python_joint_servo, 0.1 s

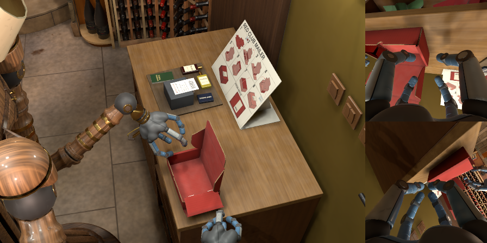R joints 93 47 -107 100 100 -46 -82, 635 -262 872, 46 76 -47, 4 51 86, 22, tips 0 -21 179, 21 0 179, 0 21 179, -21 0 179. L joints 58 -14 -59 130 7 -87 -60, 598 106 916, 57 -28 -77, -36 76 -54, 79, tips 0 49 179, 50 0 179, 0 -49 179, -49 0 179. Torso joints 411. Base. Camera 224 -901 2329, 24 59 -77, 93 -38 0
right.servo_j([1.620, 0.821, -1.873, 1.747, 1.750, -0.803, -1.438])
right.gripper.move(0.022)
right.move_thumb(0.000, -0.021, 0.179)
right.move_index(0.021, 0.000, 0.179)
right.move_middle(0.000, 0.021, 0.179)
right.move_ring(-0.021, 0.000, 0.179)
left.servo_j([1.017, -0.245, -1.032, 2.270, 0.114, -1.525, -1.040])
left.gripper.move(0.079)
left.move_thumb(0.000, 0.049, 0.179)
left.move_index(0.050, 0.000, 0.179)
left.move_middle(0.000, -0.049, 0.179)
left.move_ring(-0.049, 0.000, 0.179)
torso.move(0.411)
base.move(0.000, 0.000, 0.000)

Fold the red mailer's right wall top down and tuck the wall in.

left.servo_j([1.061, -0.222, -0.960, 2.256, 0.344, -1.592, -1.123])
left.move_middle(0.000, -0.050, 0.178)
